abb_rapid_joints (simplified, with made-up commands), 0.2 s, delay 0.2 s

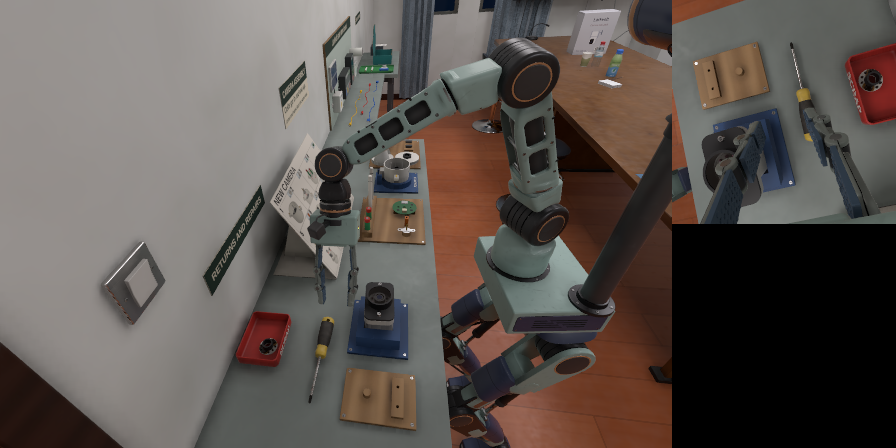R joints -21 17 -17 104 32 60 87, 493 163 156, 4 38 -92, 99 -14 -1, 50. Torso joints 306. Base. Camera 438 656 731, 7 -79 -61, -100 -3 -7
MoveAbsJ [-21.3,16.6,-17.0,103.6,31.8,59.7,86.9], v10, fine, tool0;
g_MoveTo 50.3;
Set_torso [306.2];
Set_base [0.0,0.0,0.0];

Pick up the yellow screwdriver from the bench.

MoveAbsJ [-7.5,27.4,-12.2,105.5,53.9,58.5,60.8], v300, fine, tool0;
Set_base [0.0,-0.2,0.0];
